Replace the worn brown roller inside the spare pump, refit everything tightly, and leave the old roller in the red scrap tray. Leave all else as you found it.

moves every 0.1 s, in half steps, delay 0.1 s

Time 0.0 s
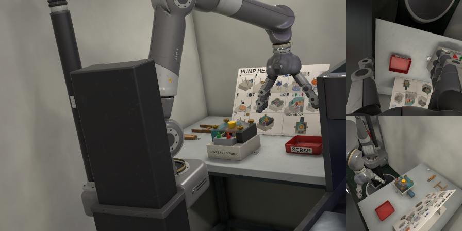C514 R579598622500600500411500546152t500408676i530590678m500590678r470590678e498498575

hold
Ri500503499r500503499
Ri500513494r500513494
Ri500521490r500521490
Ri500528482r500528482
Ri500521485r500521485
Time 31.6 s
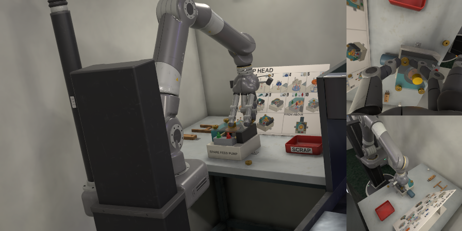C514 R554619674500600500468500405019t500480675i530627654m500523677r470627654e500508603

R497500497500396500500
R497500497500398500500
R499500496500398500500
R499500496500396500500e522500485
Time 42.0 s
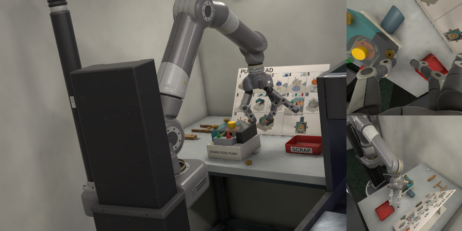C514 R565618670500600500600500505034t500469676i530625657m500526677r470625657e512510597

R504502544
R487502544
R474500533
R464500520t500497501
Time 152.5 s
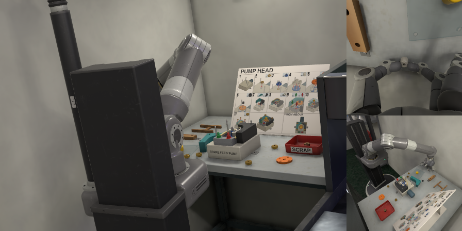C514 R459645730486598510446500416012t500481659i530623658m500516661r470622660e507544638

Rt500502497i500497503m500494496r500498501
Rt500504497i500493506m500493496r500494505
R500486500i500492506r500492506
R500462498t500505498i500491507m500493497r500494505
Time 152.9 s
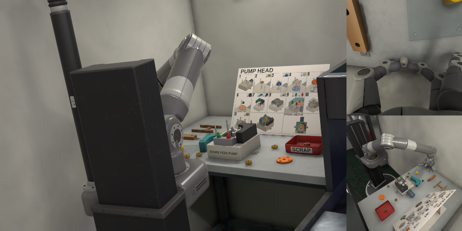C514 R459644730486598510446500416012t500480658i530617664m500516660r470614666e507543638

R508434492500504502500i500493505r500495503
R521412480498510501500i500493505r500498501
R541406467498532500500i500496503r500498501
R557416450500566500500t500505497i500496502r500494503
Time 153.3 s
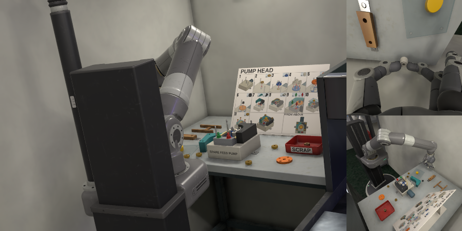C514 R464627726486598511436500423012t500481658i530609670m500516660r470609669e508532629

R571436435500588500500i500499500m500492496r500494504
R581458427498594500500r500494504
R588478426498594500500r500495503
R590490425498594500500r500498501
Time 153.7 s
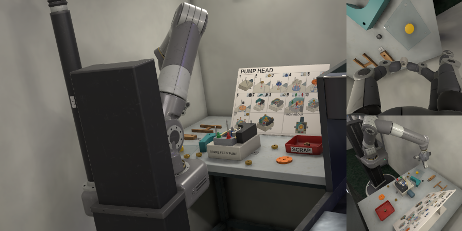C514 R482617710497598518401500483012t500481658i530602674m500516660r470602674e506513609

R590496423498594501500e475454432
R588498422498592501500e475462443
R590500423498592500500r500499500e468468451
R590500425498594500500e469474460
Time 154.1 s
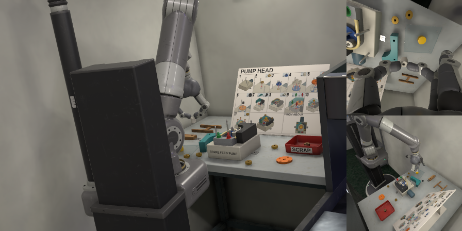C514 R503616693509598515415499553012t500481658i530602674m500516660r470601674e500504594

R585500428498590500500e476482470
R580500431496584499500r500497501
R572500439496576499500
R562502449498566500500r500496502
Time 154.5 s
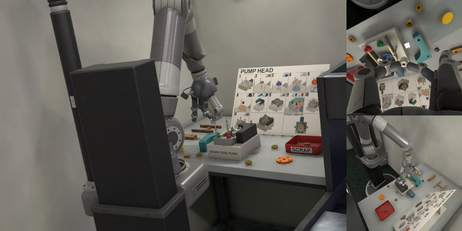C514 R521616678516599506466500594012t500481658i530602674m500516660r470598675e496500588

R548510462499550498500
R530522476499536498500
R513524489498522500500
R505512495500510500500
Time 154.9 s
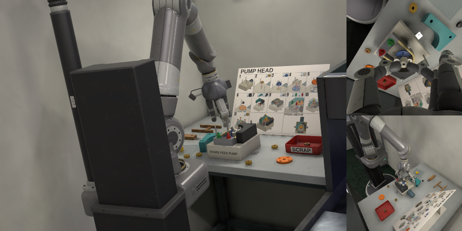C514 R529620672517599500495500600012t500481658i530602674m500516660r470596676e497501589

hold
hold
hold
hold
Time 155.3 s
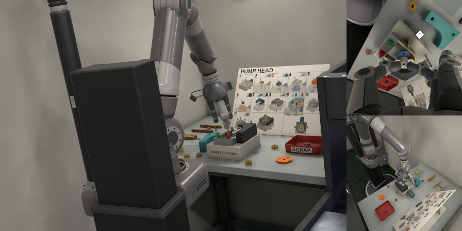C514 R529620671517599501497500600012t500481658i530602674m500516660r470596676e497501589

hold
hold
Ri500502499r500506497
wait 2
Ri500502499r500506497
Ri500502499r500506497
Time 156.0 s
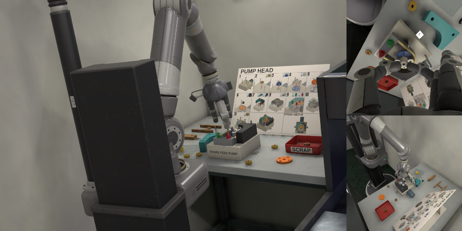C514 R529620672517599501496500600012t500481658i530604673m500516660r470605672e497501589

Rr500506497
Ri500502499r500505497
Ri500502499r500505497
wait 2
R498508500
R498516500
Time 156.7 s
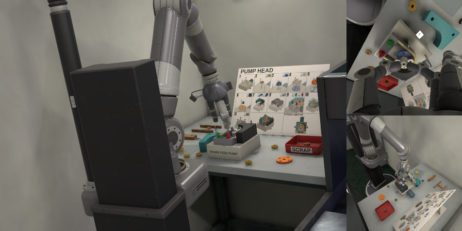C514 R529621672517599501497500600012t500481658i530606672m500516660r470611668e497501589

R498522500
R500524500
R500524500
R500522498
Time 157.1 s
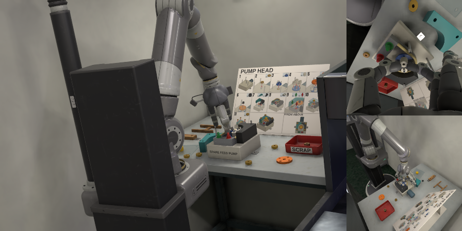C514 R529626672517599501496500600012t500481658i530606672m500516660r470611668e499502592

R500516498
R500512500
hold
R500502500
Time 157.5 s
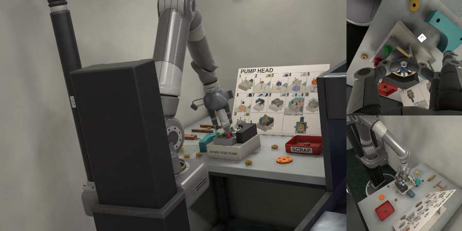C514 R529629672517599501496500600012t500481658i530606672m500516660r470611668e500503593

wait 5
Rt500503498i500501499m500496498r500501499
Rt500500501i500499500m500499500r500499500
Rt500498500i500501500m500502500r500501500
Rt500497500m500503500
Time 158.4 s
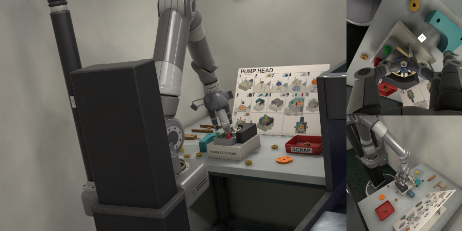C514 R529629671517599501496500600012t500481658i530605672m500516660r470610668e500503593

Rt500496500m500505500
Rt500497500i500510493r500507495
Rt500499500i500513491r500509493
Ri500512491r500510492
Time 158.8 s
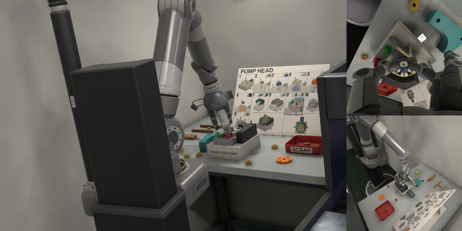C514 R529629671517599501496500600019t500477658i530610669m500520660r470615665e500503593

R500488500i500510491r500507494
R500466500498498500500i500507494r500505496
R509442490498494500500i500506495r500503497
R524428475500488500500
